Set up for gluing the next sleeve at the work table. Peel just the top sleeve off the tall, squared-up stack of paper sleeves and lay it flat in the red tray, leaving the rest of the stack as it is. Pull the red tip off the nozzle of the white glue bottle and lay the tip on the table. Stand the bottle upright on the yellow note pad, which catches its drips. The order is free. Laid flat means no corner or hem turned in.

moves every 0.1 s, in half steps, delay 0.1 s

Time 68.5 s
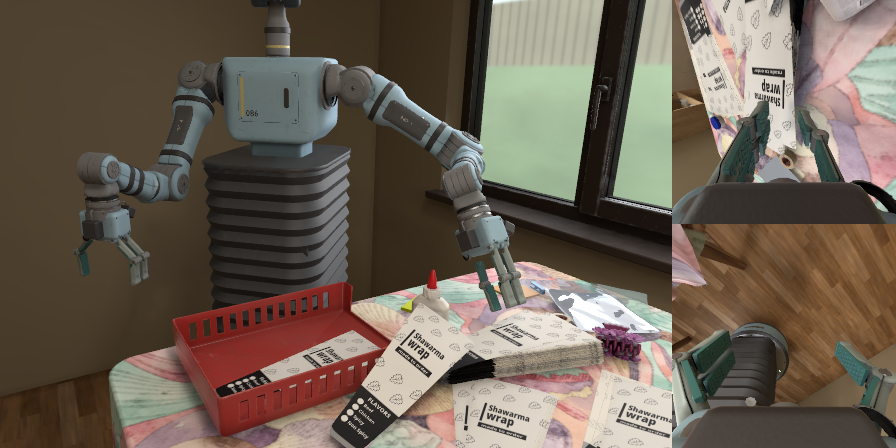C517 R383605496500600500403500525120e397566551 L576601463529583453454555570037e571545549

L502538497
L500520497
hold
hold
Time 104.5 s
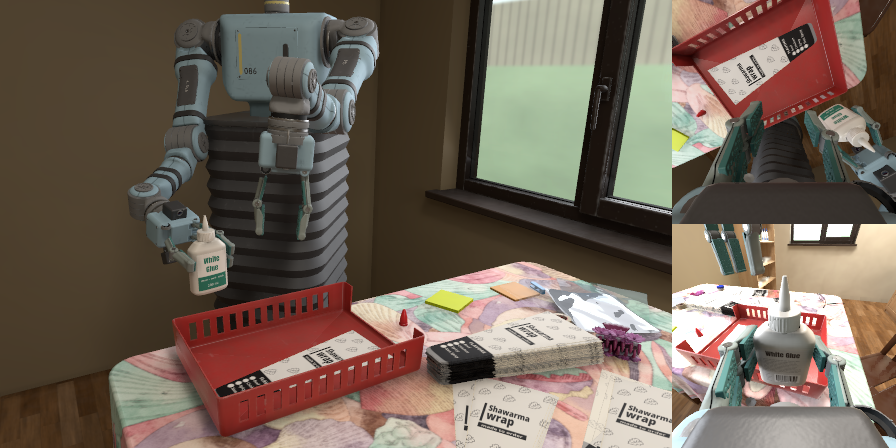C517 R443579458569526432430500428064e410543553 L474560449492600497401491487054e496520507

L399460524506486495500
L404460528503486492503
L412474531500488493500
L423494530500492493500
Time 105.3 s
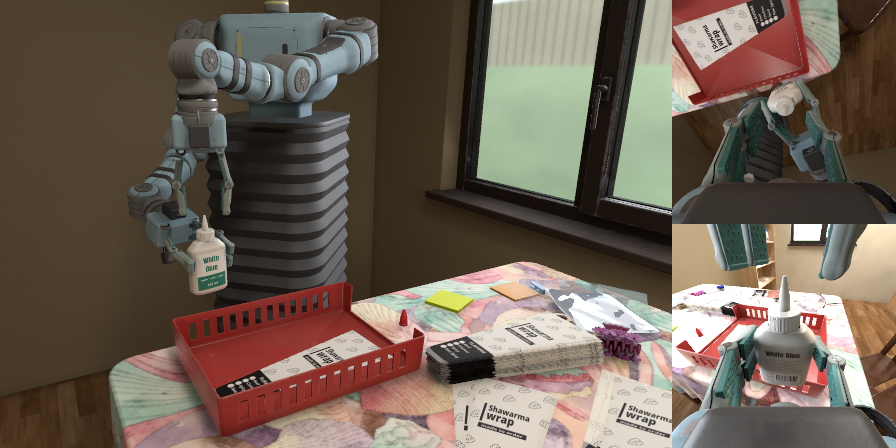C517 R443579458569526432430500428064e410543553 L443556458501600501404501474057e473504510

hold
hold
L500508500500500500497
L500518500500500500495
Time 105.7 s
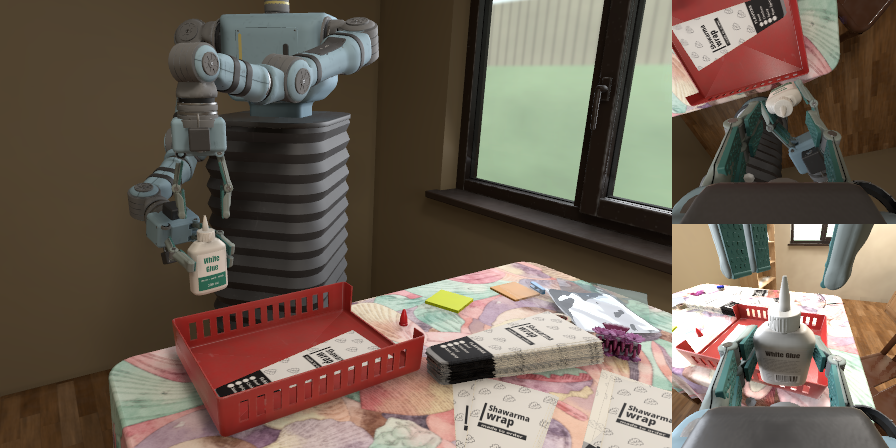C517 R443579458569526432430500428064e410543553 L443557458500600500404500473054e473504510

L500528500
L502534501
L502530501
L500522500
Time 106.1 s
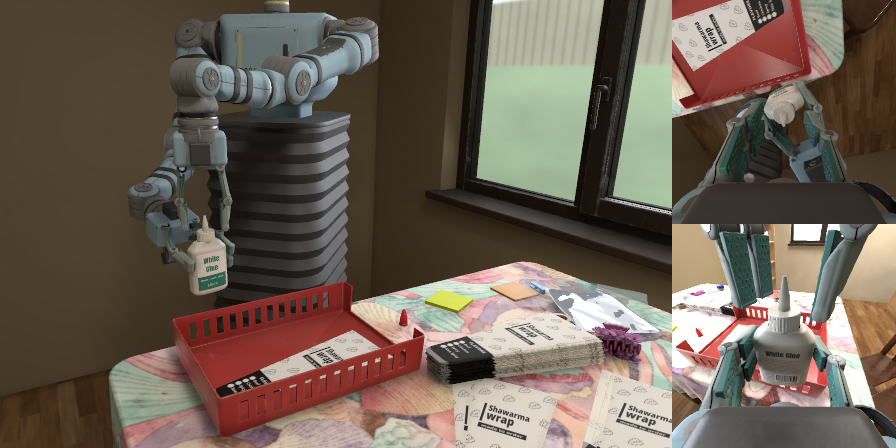C517 R443579458569526432430500428064e410543553 L443563458500600500404500473052e473505510

L500512500
L500502500499500502497
L500500500
L500500500500500500473
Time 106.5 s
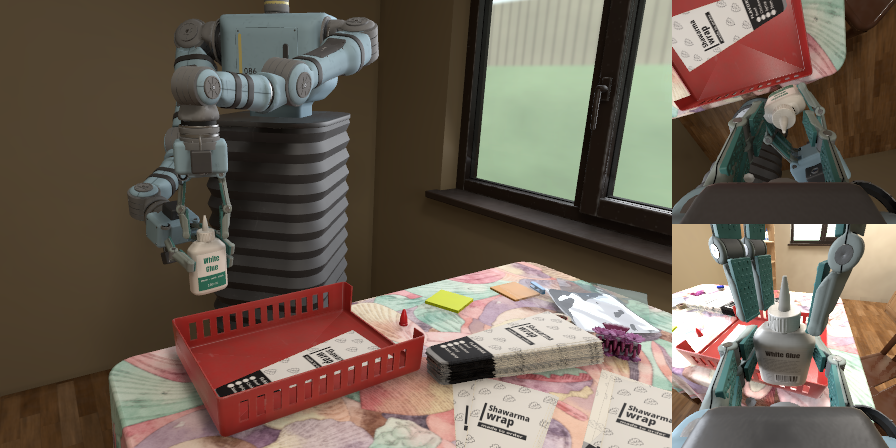C517 R443579458569526433430500428064e410543553 L443565458500600500404500473049e473506510

hold
L500498500
hold
hold
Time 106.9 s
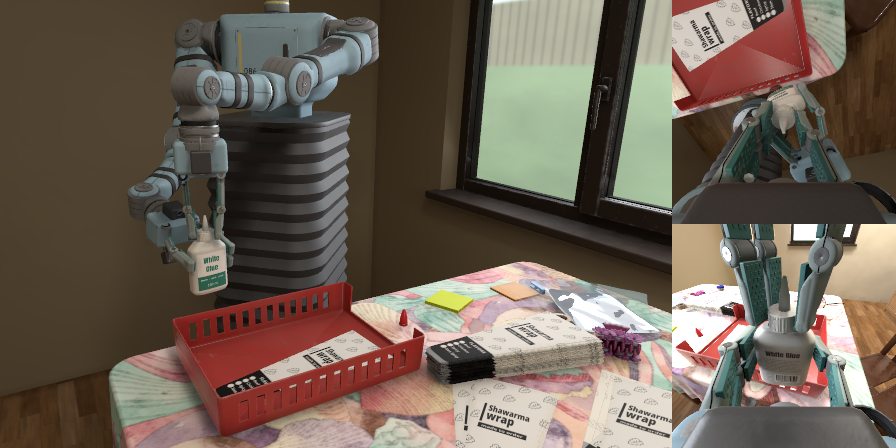C517 R443579458569526432430500429064e410543553 L443565458500600500404500473028e473505510

L500498500500500500493
hold
hold
R500500500500500500540
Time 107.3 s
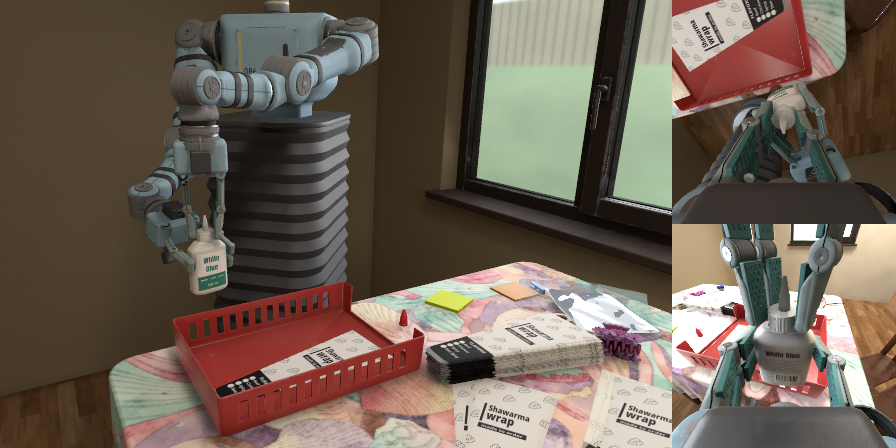C517 R443579458569526432430500428064e410543553 L443565458500600500404500473028e473505510

hold
hold
hold
hold
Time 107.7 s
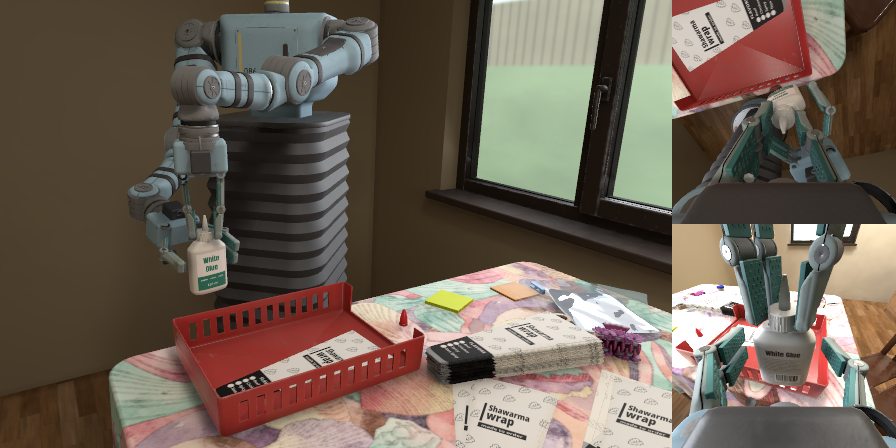C517 R443579458569526432430500429103e410543552 L443565458500600500404500473028e473505510

hold
R498500503 L504500501
R486500515 L524498491
R474500528 L549496482
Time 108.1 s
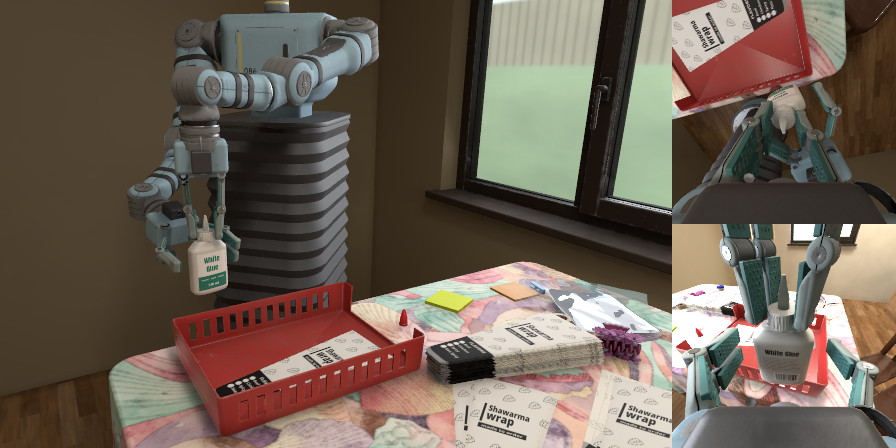C517 R442579459569526432430500429105e409544554 L445565457500600500404500473028e475506510

R463500540 L576498482
R454500548 L598506483500498500500
R456500545 L608512486
R466500535 L608514486500498497500
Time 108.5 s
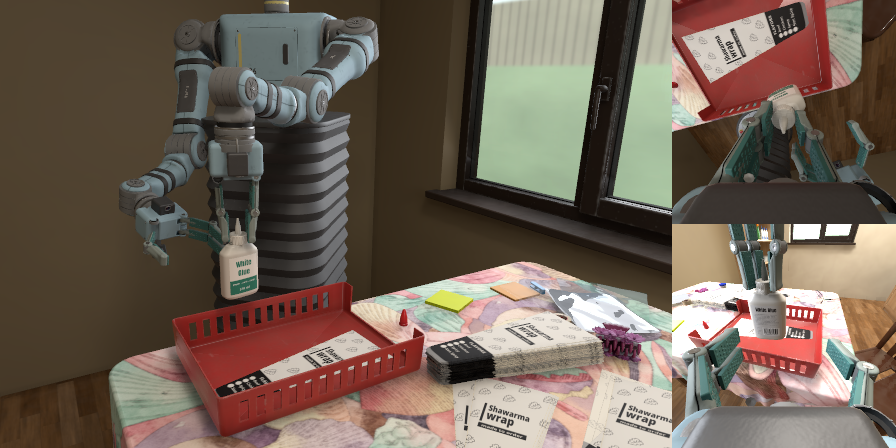C517 R434579467569526432430500429105e407549561 L461565454499600500404499473028e482514509

R483500520 L605514486500498497500
L605516486501496498500
L607516488
L604516491501496498500
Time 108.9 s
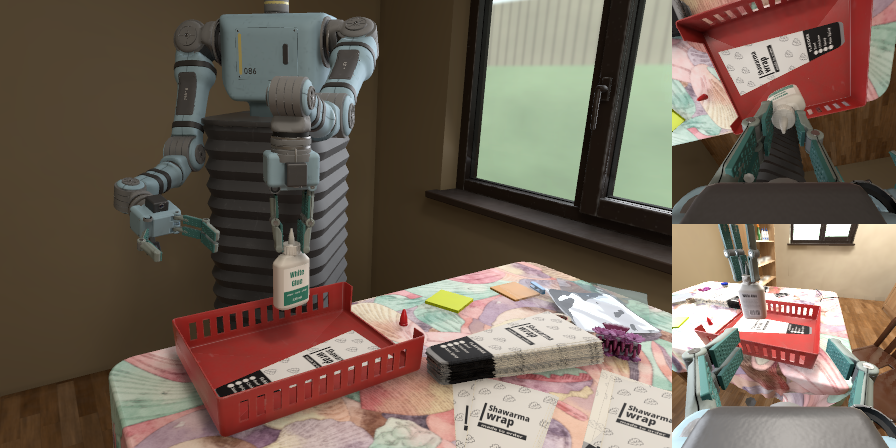C517 R431579470569526432430500429105e404551566 L486569450499600500404499471028e499522508

L607514500
R499498502 L607510510500496500500
L606506522
L602504531500498497500
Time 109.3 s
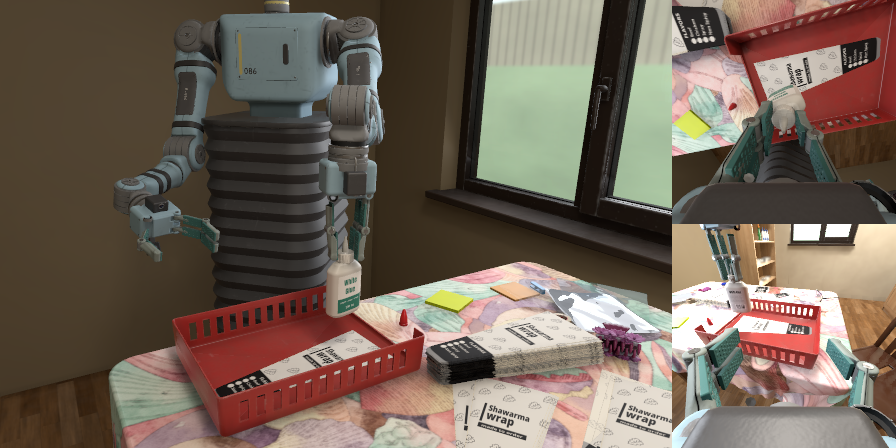C517 R431579470569526432430500428105e404551566 L506571451498600500405498468028e511526509

L596504542
R500500500 L594506548501498498500
L592508551501496498500
L588510556501496498500
